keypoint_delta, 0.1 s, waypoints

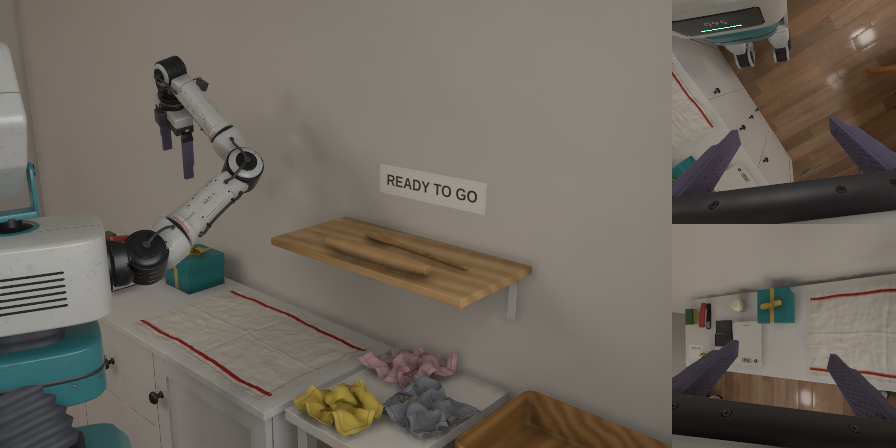R -416 358 1801, -9 90 42, 53 40 -74, 128. L -843 292 1500, 0 100 0, -92 0 -38, 128. Base. Camera 839, 0 29 96, 100 1 0

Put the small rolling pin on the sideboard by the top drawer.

R502500500497499500497501501 L500500500 B512499447
